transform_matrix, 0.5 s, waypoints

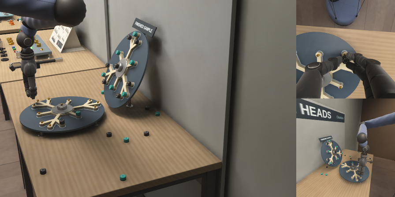R 492 -268 114, 3 6 -100, 49 87 7, 9, tips 0 -20 175, 15 11 177, -15 11 177. Base. Camera -594 -1781 822, 73 56 -39, 60 -80 -2
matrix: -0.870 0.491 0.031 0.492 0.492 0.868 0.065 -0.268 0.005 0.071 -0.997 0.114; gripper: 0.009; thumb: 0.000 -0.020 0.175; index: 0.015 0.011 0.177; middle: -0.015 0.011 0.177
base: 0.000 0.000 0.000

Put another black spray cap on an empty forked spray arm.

matrix: -0.870 0.492 0.030 0.492 0.493 0.868 0.064 -0.268 0.005 0.071 -0.997 0.075; gripper: 0.000; thumb: 0.000 0.006 0.163; index: 0.015 -0.010 0.168; middle: -0.015 -0.009 0.167
